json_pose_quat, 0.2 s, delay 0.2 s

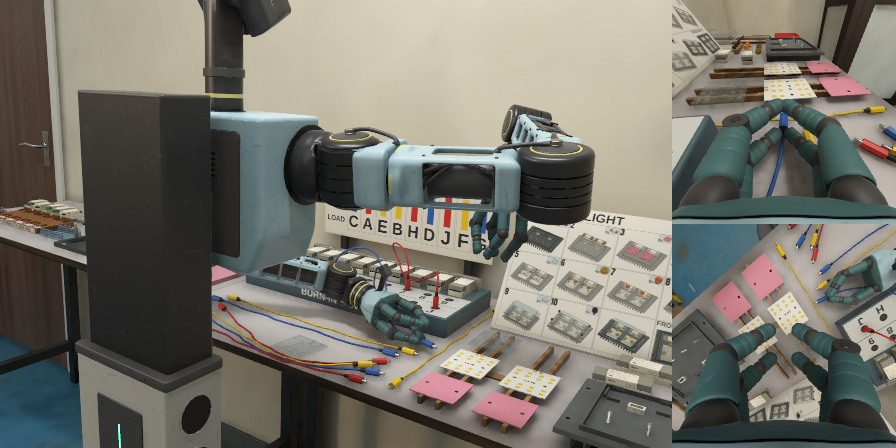R 361 -350 234, -17 12 -98, 58 82 0, 16, tips 19 -16 131, 19 16 131, -19 16 131, -19 -16 131. L 378 -209 40, -13 -97 -22, -99 14 1, 0, tips 19 4 132, 19 -7 133, -19 -9 132, -19 8 132. Base. Camera -658 -723 504, 80 56 -22, 58 -82 3
{"right": {"position": [0.361, -0.350, 0.234], "rotation": [0.101, -0.300, -0.948, -0.031], "gripper": 0.016, "thumb": [0.019, -0.016, 0.131], "index": [0.019, 0.016, 0.131], "middle": [-0.019, 0.016, 0.131], "ring": [-0.019, -0.016, 0.131]}, "left": {"position": [0.378, -0.209, 0.040], "rotation": [0.471, 0.516, -0.588, 0.408], "gripper": 0.000, "thumb": [0.019, 0.004, 0.132], "index": [0.019, -0.007, 0.133], "middle": [-0.019, -0.009, 0.132], "ring": [-0.019, 0.008, 0.132]}, "base": [0.000, 0.000, 0.000]}

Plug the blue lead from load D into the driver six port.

{"right": {"gripper": 0.015, "index": [0.019, 0.016, 0.132]}, "left": {"position": [0.378, -0.208, 0.044], "rotation": [0.471, 0.513, -0.590, 0.408], "thumb": [0.019, -0.024, 0.114], "index": [0.019, 0.033, 0.102], "middle": [-0.019, 0.028, 0.105], "ring": [-0.019, -0.030, 0.103]}}
